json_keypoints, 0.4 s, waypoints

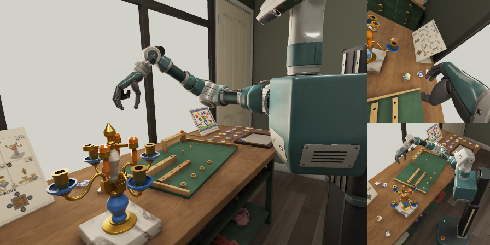R 613 -193 319, 0 1 -100, 85 53 0, 37, tips 15 21 124, 24 73 125, 6 73 125, -10 40 66, -22 39 60. Base. Camera 248 553 399, 19 -96 -19, -98 -18 -4
{"arm": {"points": [613.3, -194.2, 439.0, 588.7, -208.0, 318.9, 637.4, -177.5, 319.1], "thumb": [15.2, 20.6, 124.2], "index": [24.2, 73.2, 125.4], "middle": [6.4, 73.0, 125.0], "ring": [-9.6, 40.1, 65.7], "little": [-21.7, 38.7, 59.6]}, "base": [0.0, 0.0, 0.000]}

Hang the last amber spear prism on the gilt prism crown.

{"arm": {"points": [625.8, -294.5, 411.7, 597.4, -296.9, 291.7, 654.4, -291.4, 291.8], "thumb": [15.3, 20.4, 124.2], "index": [24.1, 73.3, 125.4], "middle": [6.3, 73.0, 125.0], "ring": [-9.7, 40.2, 65.1], "little": [-21.5, 38.6, 59.6]}}
